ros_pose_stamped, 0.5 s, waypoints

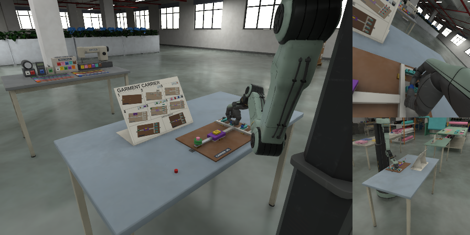R 585 -212 874, 4 0 -100, 100 -9 4, 3, tips 23 40 129, 25 69 131, 8 54 76, -13 52 68. Base. Camera -323 489 1387, 86 -33 -40, -36 -93 0
pose: {position: {x: 0.5846, y: -0.2122, z: 0.8743}, orientation: {x: 0.737, y: 0.675, z: 0.016, w: 0.014}}
gripper: {position: 0.0026}
thumb: {thumb_x: 0.0226, thumb_y: 0.0399, thumb_z: 0.1285}
index: {index_x: 0.0250, index_y: 0.0691, index_z: 0.1306}
middle: {middle_x: 0.0082, middle_y: 0.0540, middle_z: 0.0758}
ring: {ring_x: -0.0133, ring_y: 0.0522, ring_z: 0.0677}
base: {forward: 0.0000, left: 0.0000, turn_left: 0.000}

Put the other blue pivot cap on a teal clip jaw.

pose: {position: {x: 0.5846, y: -0.2123, z: 0.8752}, orientation: {x: 0.737, y: 0.675, z: 0.016, w: 0.014}}
gripper: {position: 0.0053}
thumb: {thumb_x: 0.0225, thumb_y: 0.0374, thumb_z: 0.1288}
index: {index_x: 0.0249, index_y: 0.0703, index_z: 0.1308}
middle: {middle_x: 0.0083, middle_y: 0.0540, middle_z: 0.0757}
ring: {ring_x: -0.0133, ring_y: 0.0523, ring_z: 0.0677}
